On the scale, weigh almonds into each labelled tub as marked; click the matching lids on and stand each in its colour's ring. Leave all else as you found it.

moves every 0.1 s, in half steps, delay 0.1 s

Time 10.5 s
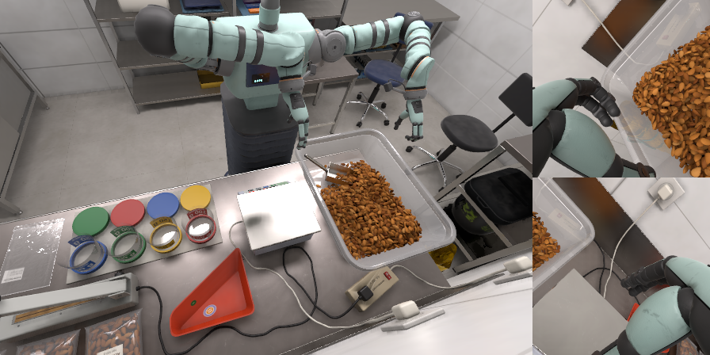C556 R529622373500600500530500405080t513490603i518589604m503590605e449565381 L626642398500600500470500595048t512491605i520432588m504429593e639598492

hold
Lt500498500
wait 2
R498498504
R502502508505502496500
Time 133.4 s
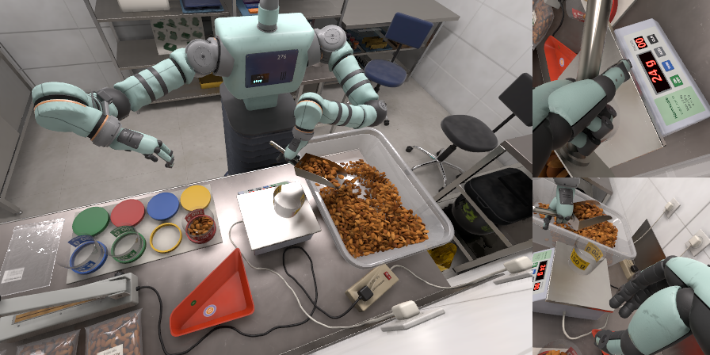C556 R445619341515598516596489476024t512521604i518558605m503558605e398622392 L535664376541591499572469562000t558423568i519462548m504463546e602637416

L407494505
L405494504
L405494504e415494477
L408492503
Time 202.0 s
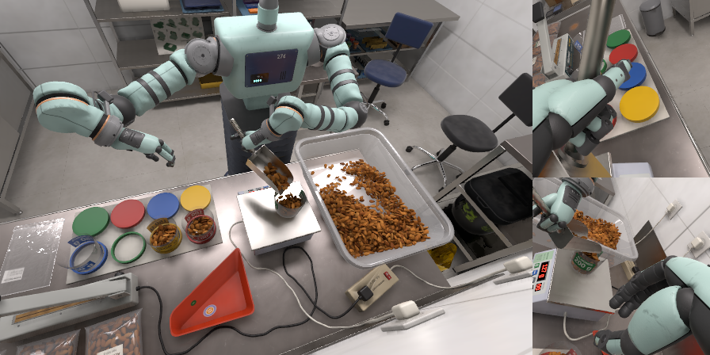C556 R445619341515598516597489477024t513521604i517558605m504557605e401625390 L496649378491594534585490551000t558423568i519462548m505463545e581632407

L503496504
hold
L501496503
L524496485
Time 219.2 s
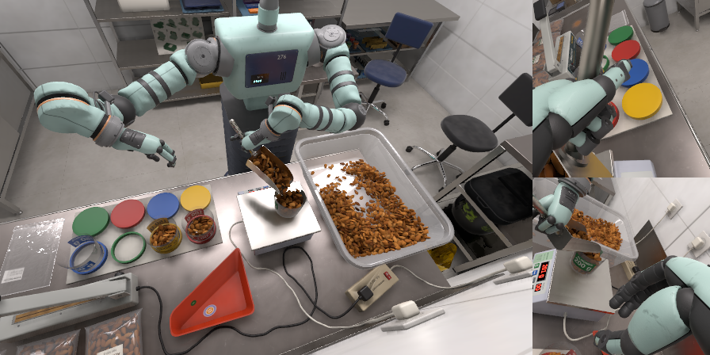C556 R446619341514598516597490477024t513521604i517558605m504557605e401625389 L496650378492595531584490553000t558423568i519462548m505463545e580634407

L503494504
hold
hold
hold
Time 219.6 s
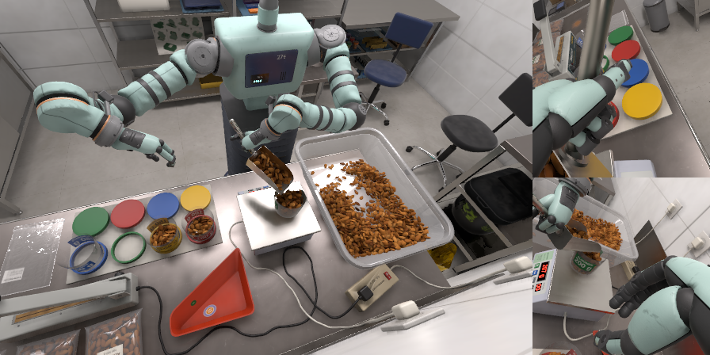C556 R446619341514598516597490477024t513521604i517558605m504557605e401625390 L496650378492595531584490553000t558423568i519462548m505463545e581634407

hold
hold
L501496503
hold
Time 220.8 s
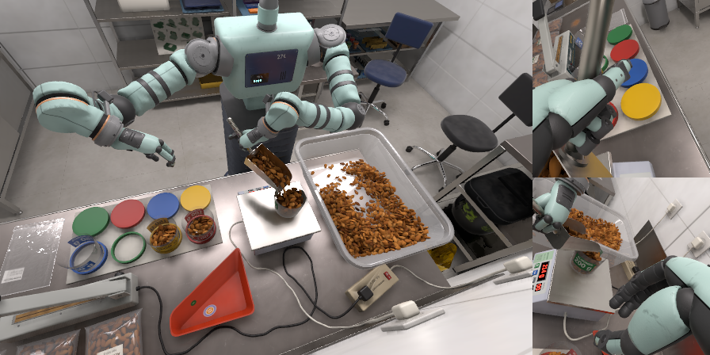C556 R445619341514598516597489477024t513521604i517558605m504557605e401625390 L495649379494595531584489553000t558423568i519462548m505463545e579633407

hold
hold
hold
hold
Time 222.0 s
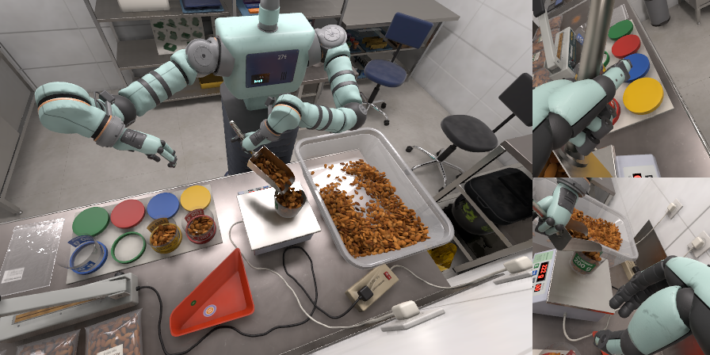C556 R446619341514598516597490477024t513521604i517558605m504557605e401625390 L496651379495595530584488553000t558423568i519462548m505463545e580633407

L499496506498500499500
hold
hold
hold
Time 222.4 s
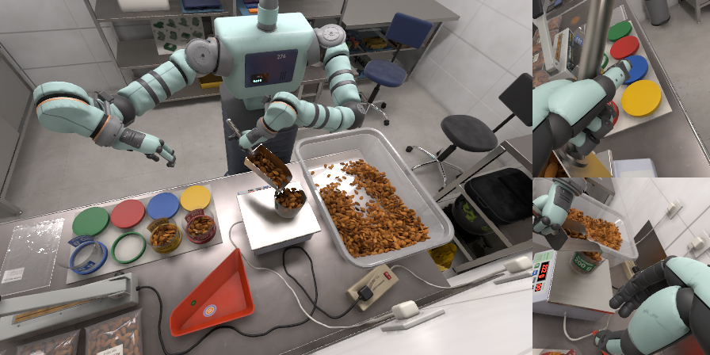C556 R446619341514598516597490477024t513521604i517558605m504557605e401625390 L495651379496596529584488553000t558423568i519462548m505463545e579633406

hold
hold
L527500483497500496500
L546504468496500495500
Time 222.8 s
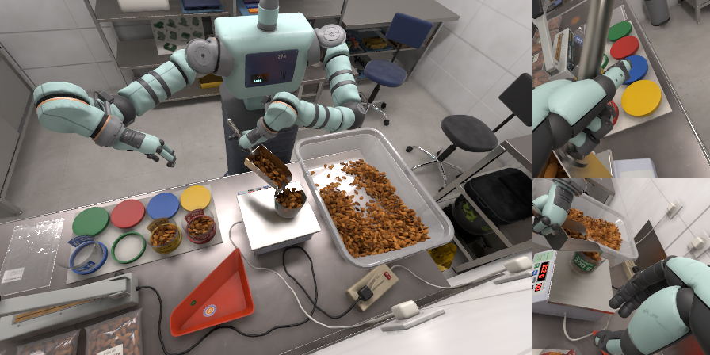C556 R446619341514598516597490477024t513521604i517558605m504557605e401625390 L495651379496596529584488553000t558423568i519462548m505463545e579633406

L513502493
L469496529e475504496
L465494531
hold
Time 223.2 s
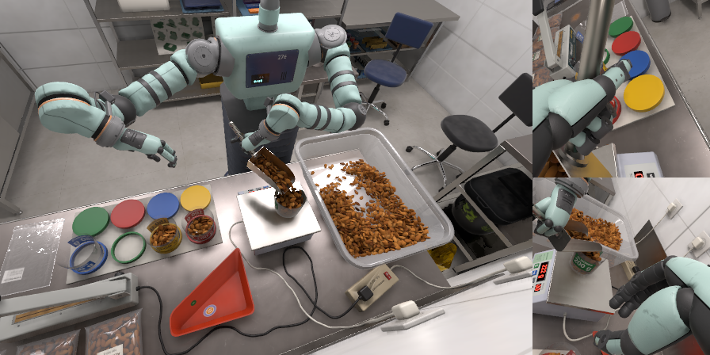C556 R446619341514598516597490477024t513521604i517558605m504557605e401625390 L496652379497596528584487553000t558423568i519462548m505463545e580633407

hold
hold
hold
hold
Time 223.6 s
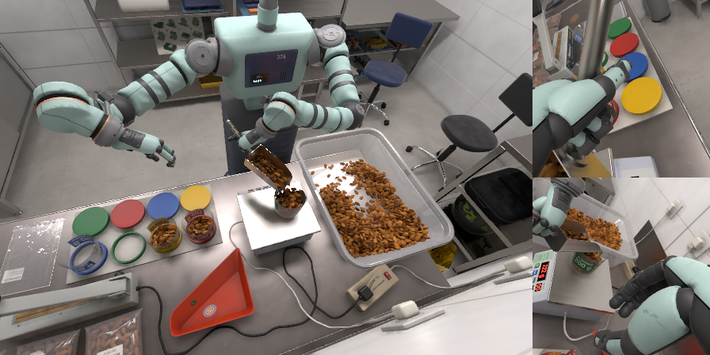C556 R446619341514598516597490477024t513521604i517558605m504557605e401625390 L495652379497596528584487553000t558423568i519462548m505463545e579633406

hold
L527496483
L546496468
L512496495
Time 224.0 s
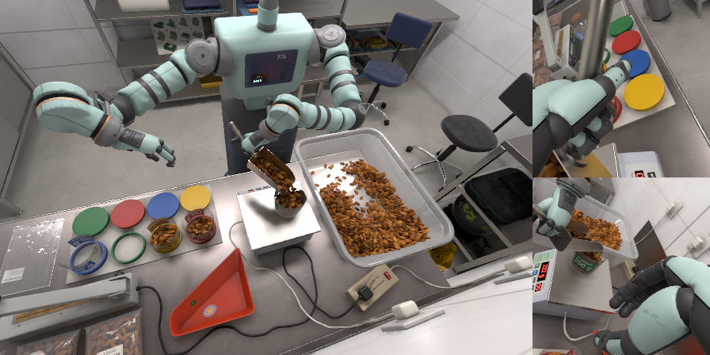C556 R446619341514598516597489477024t513521604i517558605m504557605e401625390 L498652376497596528584487553000t558423568i519462548m505463545e580633407

L469496529
L465494531
hold
hold
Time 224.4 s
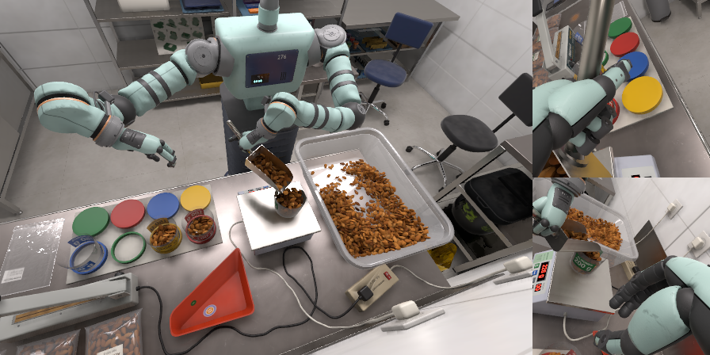C556 R446619341514598516597490477024t513521604i517558605m504557605e401625390 L495652379497596528584487553000t558423568i519462548m505463545e579633406

hold
hold
hold
hold
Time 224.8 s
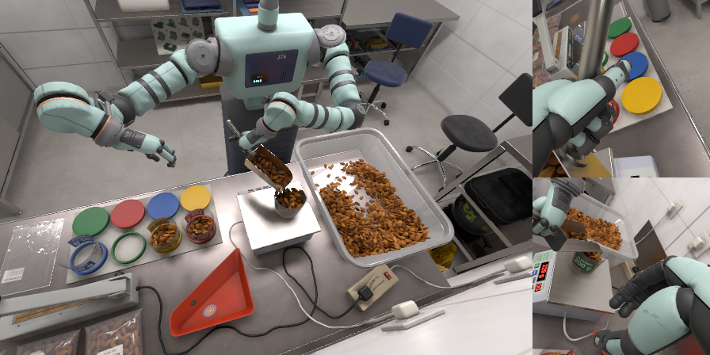C556 R446619341514598516597490477024t513521604i517558605m504557605e401625390 L495652379497596528584487553000t558423568i519462548m505463545e579633406

hold
Rt500496501i501506501m500502501
Rt500481501i501522499m500514501 L501496503
Rt499465497i501537494m500530498
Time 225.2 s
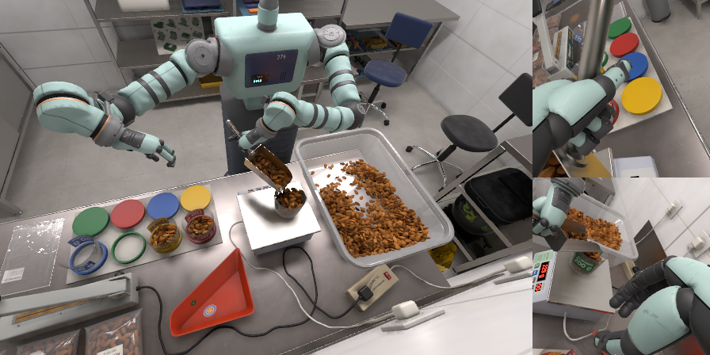C556 R446619341514598516597490477028t513519605i518560606m504558605e401625390 L495652379497596528584487553000t558423568i519462548m505463545e579633406

Rt499458489i500542487m500543490
Rt500464484i500534484m500538487
Rt500478486
Rt501490491m500513493
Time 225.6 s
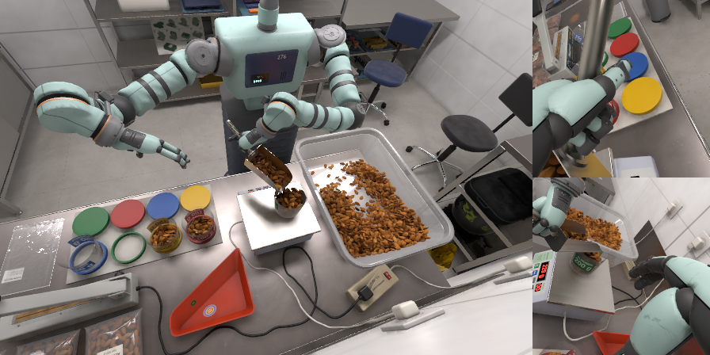C556 R446619341514598516597490477080t512475595i518605594m504602597e401625390 L495652379497596528584487553000t558423568i519462548m505463545e579633406

Rt501496496m500506496
L503498504498500499500
Rt500499499 L501506503490500488500
Rm500501499 L501518503481500476500
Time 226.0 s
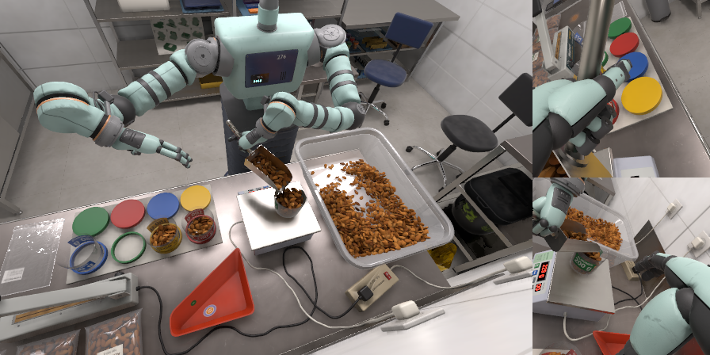C556 R446619341514598516597490477080t513469589i518610589m504610591e401625390 L495652379499596527584486553000t558423568i519462548m505463545e579633406

L500524504477500472500
L500526504476500469500
L504524505478500470500e478486495
L512522507479502475500e486492497
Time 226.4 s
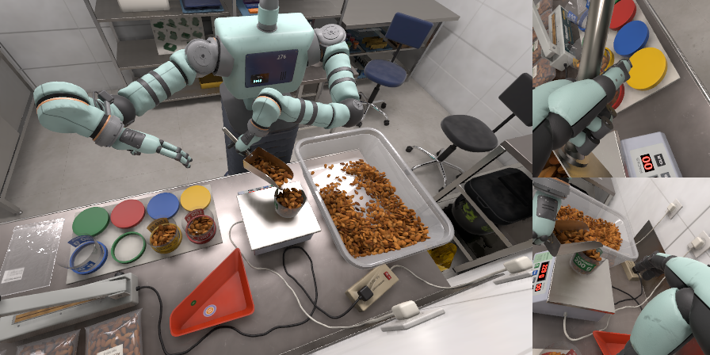C556 R446619341514598516597490477080t513469589i518610589m503611591e401625390 L495659379520597511580478556000t558423568i519462548m505463545e576628405

L536510513486502484500e520494501
R505498503 L565496519493500492500
R539508503495510497500 L579488522
R580524504488524493500 L583486524
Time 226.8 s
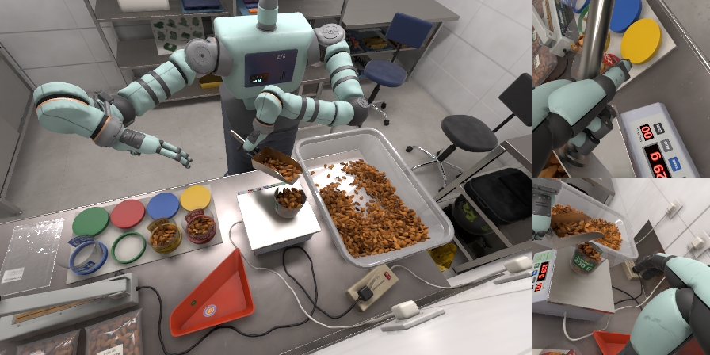C556 R447619341515598516597489476080t513469589i518610589m503611591e402625389 L505661381529596502578475558000t558423568i519462548m505463545e580627405

R600532504484532492500e551590489 L583486524
R603532503482532491500e563590488 L579486522
R601532502482532491500e569584494 L579486522
R601534502483532489500e573578498 L579486522
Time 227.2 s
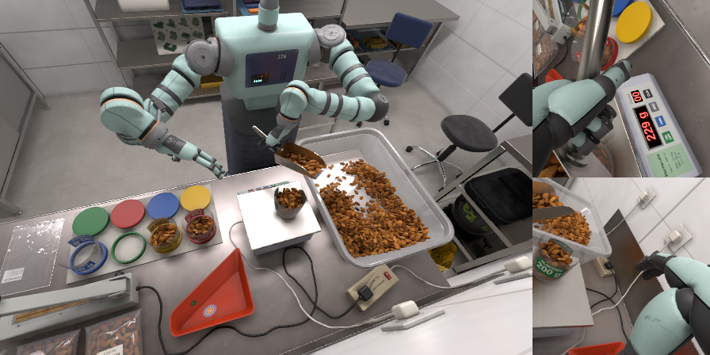C556 R469627340522597500588480457080t513469589i518610589m503611591e411642387 L523659385529596502578475558000t558423568i519462548m505463545e597626410

R603532503483532489500e580574502 L581486523
R603532503482532491500e589572507 L581488523
R601532502482532491500e594566516 L581488523502500501500e566506555
R594532503485530490500e592562524 L582488525502502501500e563506561
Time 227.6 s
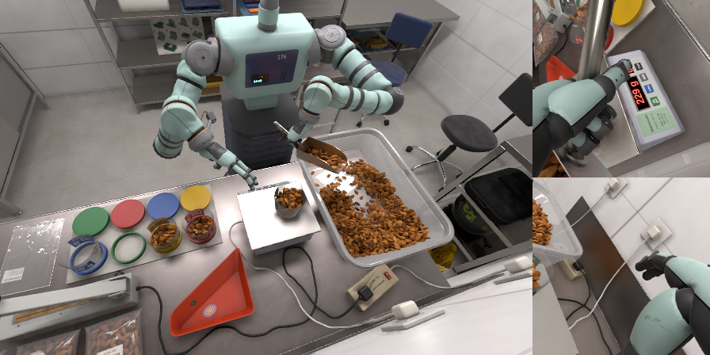C556 R491635339528594482573467440080t513469589i518610589m503611591e428659388 L540657390529596502578475558000t558423568i519462548m505463545e613626420

R574528506491528486500 L583490526502504501500
R553526508500524482500 L582490528502504501500
R528522508508520477500 L582490528502504501500
R509518509514516474500 L582492528504504502500e551500584
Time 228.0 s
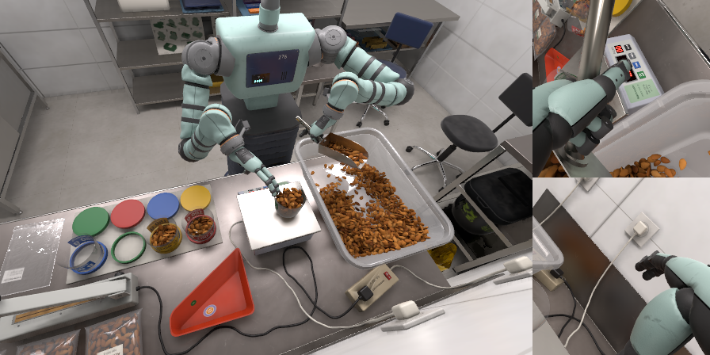C556 R507641340534590473555457428080t513469589i518610589m503611591e444670394 L558655395527596503580476555000t558423568i519462548m505463545e627627435

R501516512517516473500 L582492528504506502500e543500584
R499518511519516474500 L582492528504506502500e538492586
R499518511520516472500 L584492529504504502500e530486584
R501516512518516471500e511524540 L585490527504504502500
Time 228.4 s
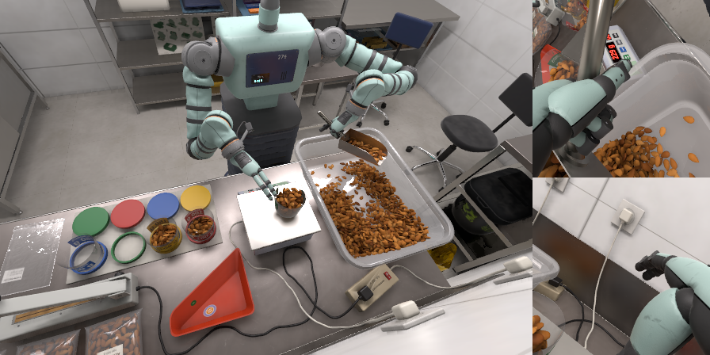C556 R508645342550584479537458417080t513469589i518610589m503611591e449677402 L577655401525597504583476551000t558423568i519462548m505463545e637626454

R501518512517516473500e493520535 L582492528504506502500
R501518512517514473500e483516532 L582492528504506502500
R499518511518514471500e480516533 L582490528504506502500
R500520513518516471500e482514534 L583490526504506502500
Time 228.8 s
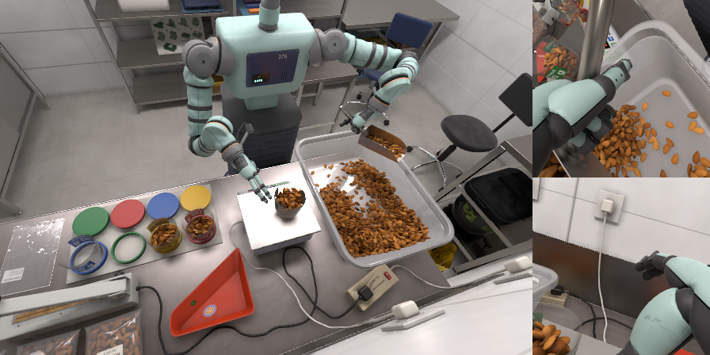C556 R509649344563576483520463409080t513469589i518610589m503611591e448682410 L593654407523597506585477548000t558423568i519462548m505463545e641622472

R500518513518516471500e484514534 L583492526502506501500
R501518512519514474500e488512535 L584492529502504501500
R501520512519514474500e488512535 L584490529504504502500
R500520513518516471500e489512537 L581490527504506502500
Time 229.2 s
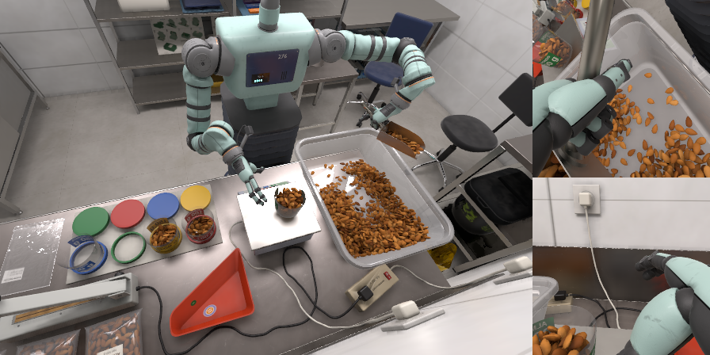C556 R510653347577561485500476403080t513469589i518610589m503611591e445685418 L614653413521598507588478543000t558423568i519462548m505463545e642617486

R500518513518516471500e492512536 L551492518
R501518512518516471500e495510536 L519492508
R501520512518516471500e491508534
R499518511517514473500e487504529
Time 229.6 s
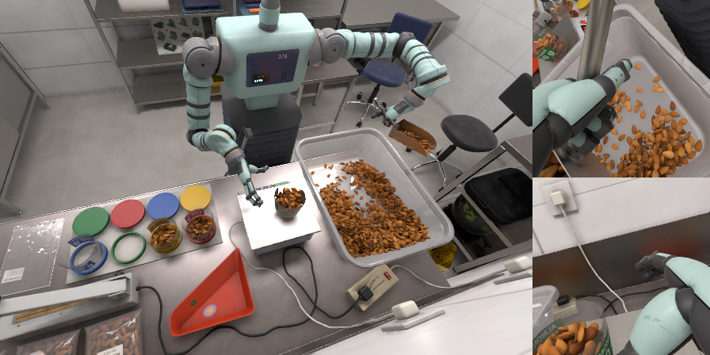C556 R511658350587545482484492402080t513469589i518610589m503611591e443687426 L623652416520598508589478541000t558423568i519462548m505463545e641614491

R500510509512508482500e488502518
Re496500507
hold
R497498501
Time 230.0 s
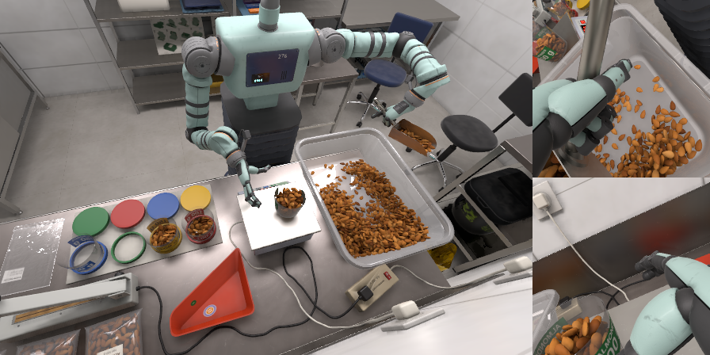C556 R512660351591537480478501402080t513469589i518610589m503611591e441688431 L623652416520598508589478541000t558423568i519462548m505463545e641614491

hold
hold
R495496502 L495494502
R493496501 L493494501
L493494501
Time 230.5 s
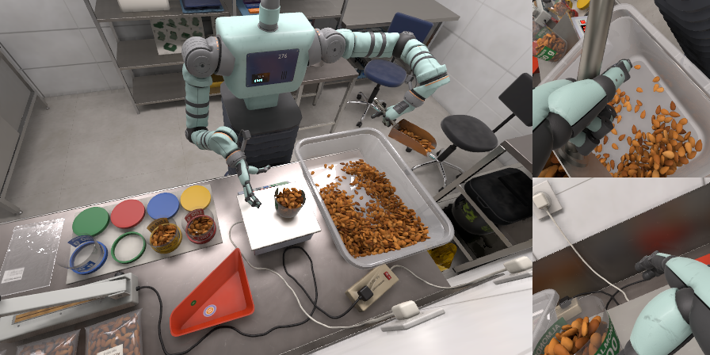C556 R511660351591537480479500402080t513469589i518610589m503611591e440688431 L623652416520598508589478541000t558423568i519462548m505463545e641614491

hold
hold
R514516499500502500500t500501502i500498502m500498502e502502501 L497496501
R531534494t500504504i500495504m500495504e499500497
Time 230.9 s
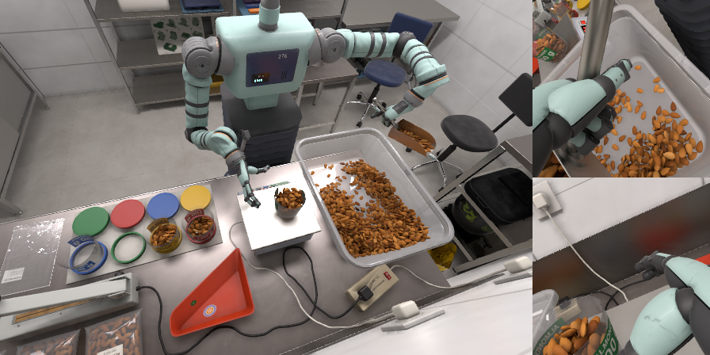C556 R512660350591537480478500402080t513469589i518610589m503611591e440688430 L623652416520598508589478541000t558423568i519462548m505463545e642614491

R535538494t500504504m500495504e505502498
R535534494498500499500t500504503i500496503m500495504e515502501
R532524495t500503502i500497503e512500495
R527514496m500498502e504498484
